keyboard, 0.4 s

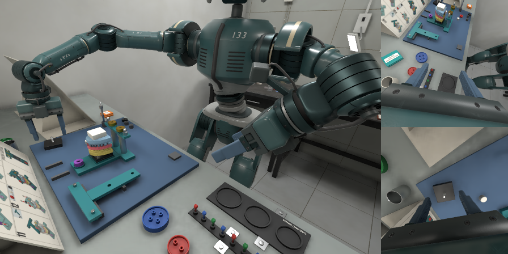R -472 338 579, 0 100 0, 85 0 53, 68. L 85 206 324, -57 71 42, 60 0 80, 76. Base. Camera 1249, 1 46 89, 100 -3 0

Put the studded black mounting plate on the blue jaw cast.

R> f24
